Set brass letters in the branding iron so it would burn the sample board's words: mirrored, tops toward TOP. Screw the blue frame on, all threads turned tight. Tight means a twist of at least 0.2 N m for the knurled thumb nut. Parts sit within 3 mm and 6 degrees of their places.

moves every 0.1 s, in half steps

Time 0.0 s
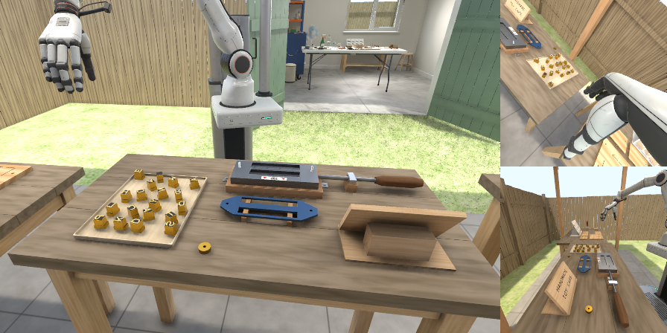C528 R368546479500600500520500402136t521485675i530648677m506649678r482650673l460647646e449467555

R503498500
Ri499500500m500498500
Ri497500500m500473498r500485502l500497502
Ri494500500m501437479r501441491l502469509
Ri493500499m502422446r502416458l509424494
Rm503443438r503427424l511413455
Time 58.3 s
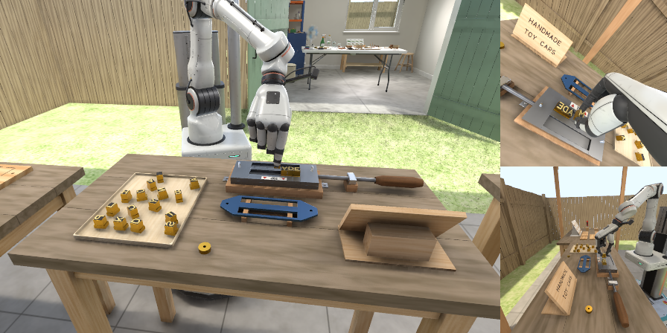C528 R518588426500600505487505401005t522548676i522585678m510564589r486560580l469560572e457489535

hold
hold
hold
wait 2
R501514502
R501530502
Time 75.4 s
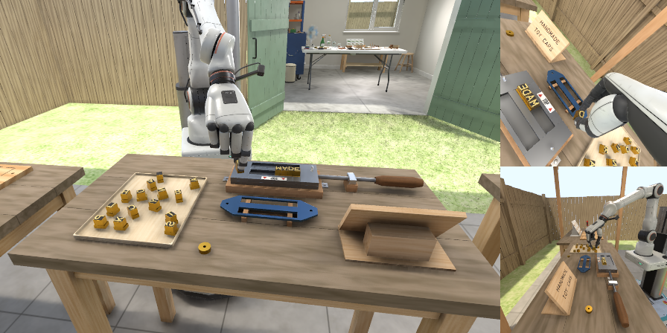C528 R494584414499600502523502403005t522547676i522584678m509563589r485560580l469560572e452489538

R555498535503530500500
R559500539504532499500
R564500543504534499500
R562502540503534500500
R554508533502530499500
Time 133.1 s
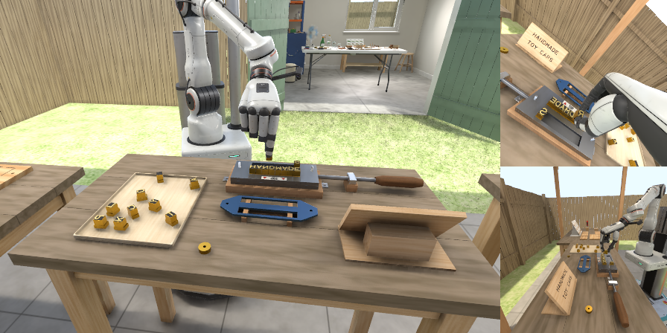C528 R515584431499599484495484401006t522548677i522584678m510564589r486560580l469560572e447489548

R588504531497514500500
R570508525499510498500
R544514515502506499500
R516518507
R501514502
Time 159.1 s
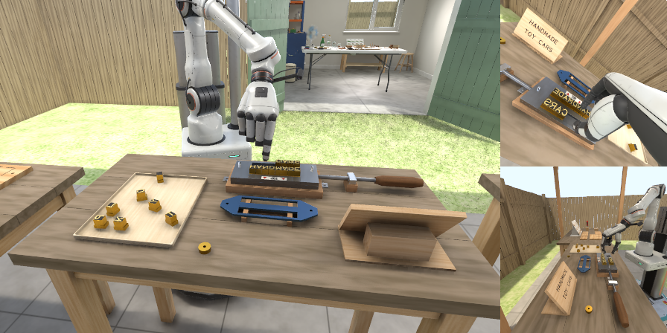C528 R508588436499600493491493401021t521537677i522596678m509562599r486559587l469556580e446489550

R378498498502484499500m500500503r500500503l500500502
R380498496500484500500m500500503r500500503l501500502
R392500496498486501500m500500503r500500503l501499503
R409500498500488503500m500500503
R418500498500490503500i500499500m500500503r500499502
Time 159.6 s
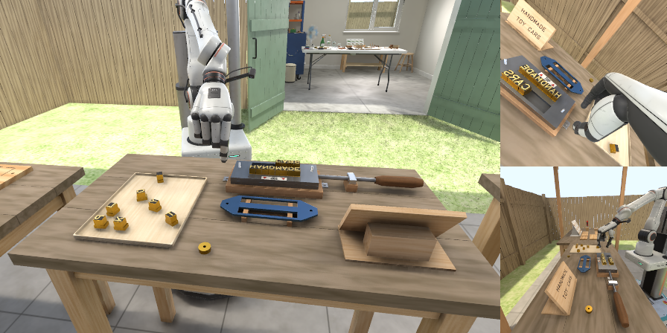C528 R479588435501600494505494400022t521536677i521597678m509562603r486559592l470556584e444492566

R422500497500490503500m500500503
R424500496500490503500
R425502498501490502500r500499501
R423502499500490500500
R422502497500488500500r500499501
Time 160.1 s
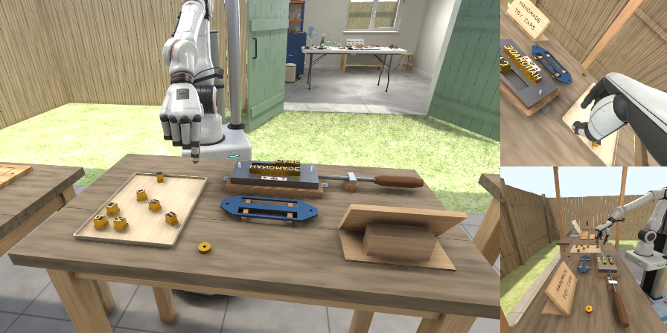C528 R458588434502600494514493401022t521536677i521597678m509561605r486557593l469556584e452492568

R422502497500488503500
R418504496500488503500
R411506496501488502500
R419516497501490502500
R441526498500492503500
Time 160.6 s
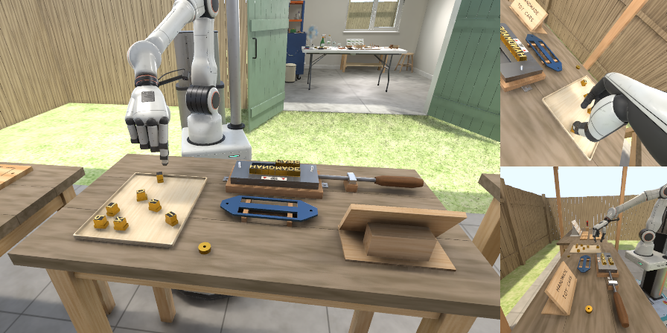C528 R435590433503600494525493403022t521536677i521597678m509561605r486557594l470556584e456490558

R467530499
R487526500501498502500
R498518501
hold
hold
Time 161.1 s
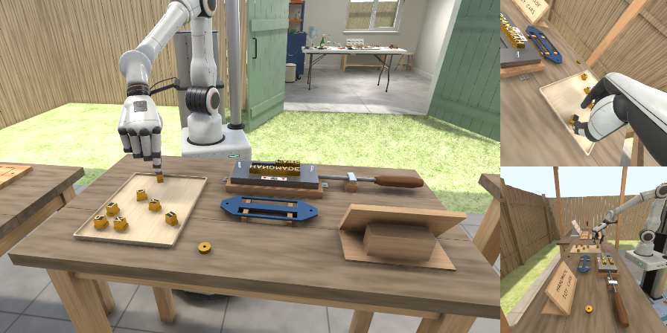C528 R431596433502600494527494404022t521536677i521597678m509561605r486557594l470556584e454489552

hold
hold
hold
R501500502
hold
R501500502
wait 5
R496510501500498500500t500505500i500494500
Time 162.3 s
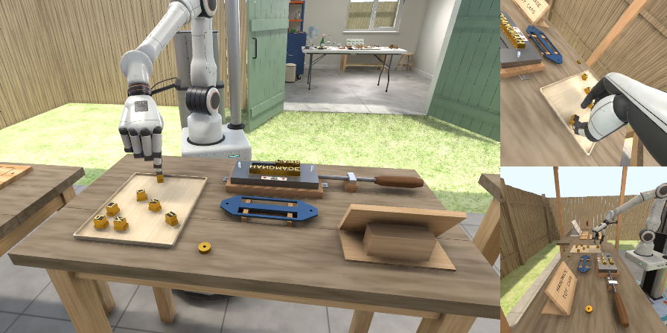C528 R432596433502600494527494404022t521536677i521597678m509561605r486557594l470556584e455489553

R493520501
R496528501500498500500t500505500
R498530501i500496499m500500499
R498528501t501507498i501492498m500500497r500501497l501500498
R498520501t500501500i500497500m499500500r499500500l501500500
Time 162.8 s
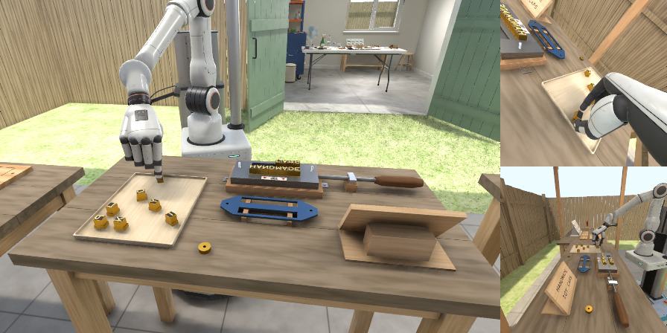C528 R430603433502600495528494404012t522542676i522589678m509562604r486557593l470556584e453489549

R500510500t500503500i500497500m500500501r500500501
Ri500499501
Rt499502501i500496501
Rt499503500i500496500
Rt499504500i500497500
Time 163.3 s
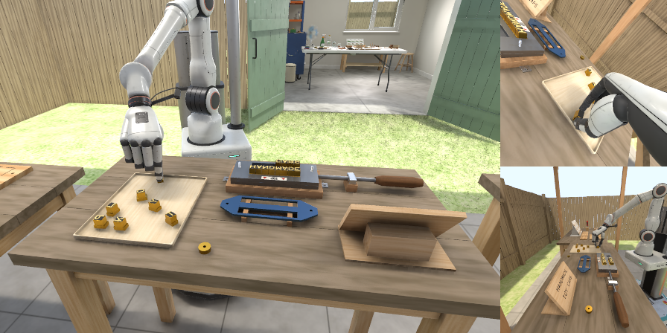C528 R430604433502600495528494404007t522545677i522585679m509561605r486557594l470556584e452489548

Ri501496498r500500499
Rt500508498i501491497m500500497r500501496l500500497
Rt500512496i502487496m500499495r500500496l501500496
Rt501513496r500500496
R500500500498500501500m500500495r500500496l501501496
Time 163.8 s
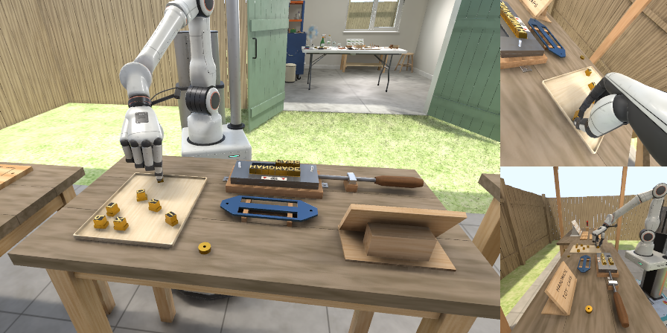C528 R430604433502600495528494404005t522546676i522583678m509561601r486557590l470556581e452489548

R500488500m500500495r500500496
R501472502i502488496r500500496l501501497
R506448500t501513496m500500496r499501496l500501497
R518432500500502500500m500500496r499501496l500501497
R554438502497508500500
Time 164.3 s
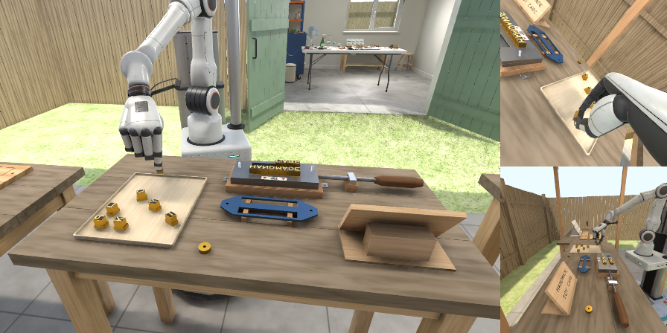C528 R432594433501600494528494404005t522546676i522583678m509562595r486558584l470557576e455489554

R586458506497512500500m500500496r500501497l500501497
R596474508497512500500
R585482505496512498500t501513497m500501497r500502498l500501498
R579488504497512497500
R575490505497510497500m500502498r499502498l500501499
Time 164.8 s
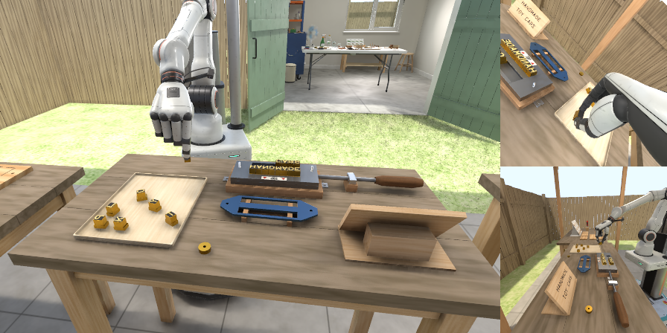C528 R455587435500600491517491402005t522546677i523583678m510562590r486559581l469559573e453493570

R571490503497510497500
R569490502497510497500
R568492503497510497500
R569494505496510498500
R568496503496510498500
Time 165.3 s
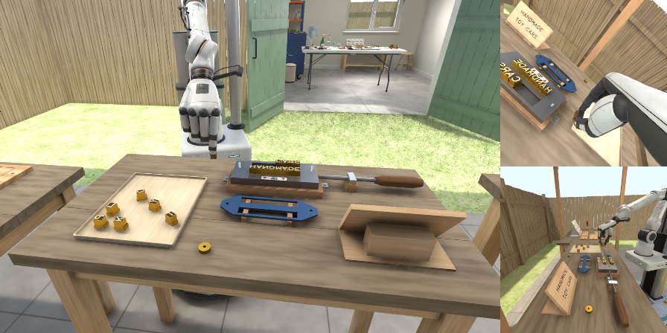C528 R474585435500599488507488401006t522546677i523583678m510564589r485560579l469560572e444493572

R568496503497510497500
R576496504497512497500
R592498504497514500500
R602500503497514500500
R601502502496514498500
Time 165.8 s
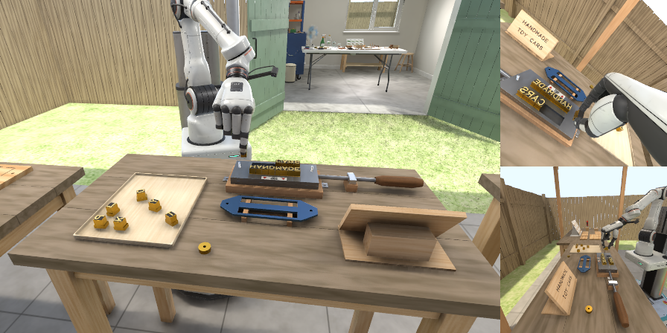C528 R497584436498599485495485401006t522546677i523583678m510564589r485560579l469560572e439491560

R592504504496512498500
R578508505499510498500
R555512503499508498500
R524516501
R506514500
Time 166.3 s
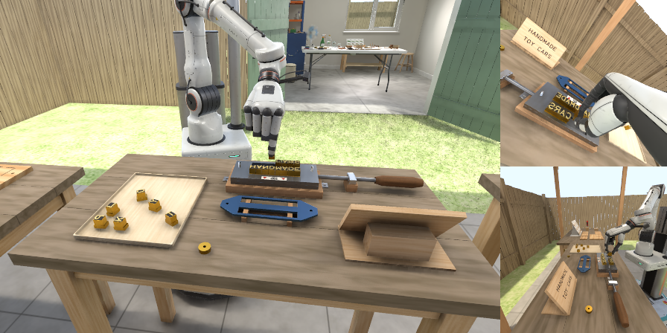C528 R516587437497598483487482403006t522546677i523583678m510564589r485560579l469560572e447489547

R497508500
hold
hold
hold
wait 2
R496498501
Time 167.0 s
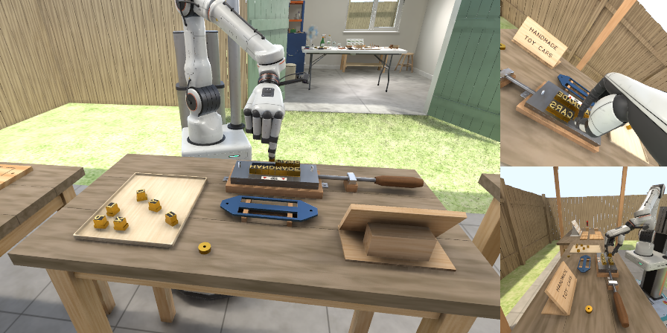C528 R515588437498598483487483402006t522546677i523583678m510564589r485560579l469560572e447489547

hold
hold
Rt502514496i502489497r500501500
hold
hold
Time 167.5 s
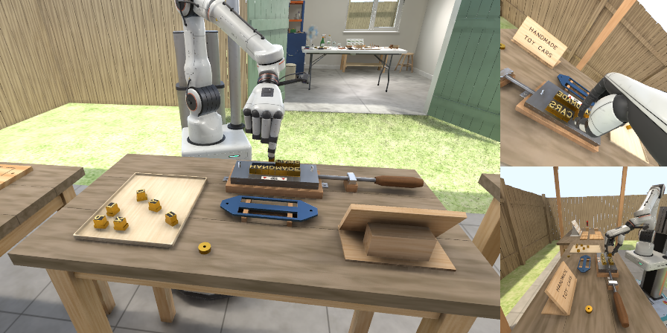C528 R515588437498598483487483402006t522547676i523584678m510564589r486561580l469560572e447489547

hold
hold
hold
R500516500
R503530500501502502500
R501526502
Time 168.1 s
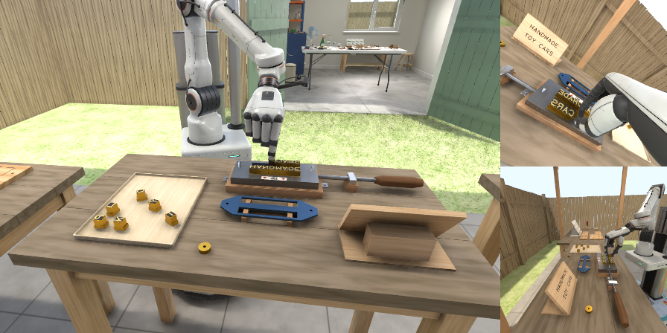C528 R515592437497599483486483402006t522547676i523584679m510564589r486561580l469560572e449489545

R500510500500500500500
R498502504
R498502507
R500502503506500498500
R500504497512500498500
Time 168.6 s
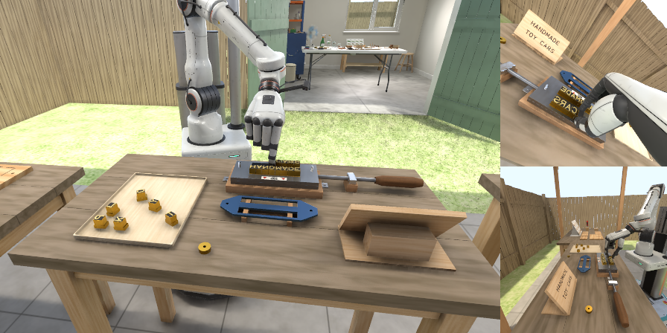C528 R516594438497599485486484402006t522547676i523584679m510564589r486561580l469560572e450489544

R499504493514500498500
R499504493513500497500
R500502497509500498500
hold
hold
